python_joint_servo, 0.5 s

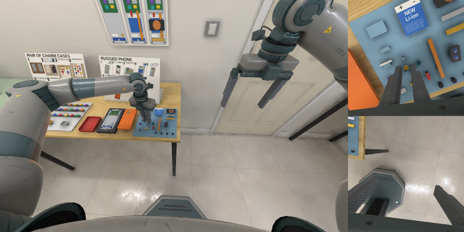R joints 91 46 -59 123 -71 115 -98, 467 -235 1088, 0 0 -100, 0 -100 0, 128. L joints 83 40 -92 108 -97 86 -127, 574 188 835, -1 0 -100, -26 -97 0, 19. Torso joints 658. Base. Camera 135 3 1380, 66 3 -75, 5 -100 0
right.servo_j([1.590, 0.800, -1.038, 2.149, -1.241, 2.011, -1.715])
right.gripper.move(0.128)
left.servo_j([1.441, 0.692, -1.602, 1.880, -1.698, 1.495, -2.209])
left.gripper.move(0.019)
torso.move(0.658)
base.move(0.000, 0.000, 0.000)

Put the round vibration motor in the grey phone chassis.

left.servo_j([1.435, 0.687, -1.606, 1.880, -1.712, 1.489, -2.202])
base.move(0.000, 0.000, -0.001)
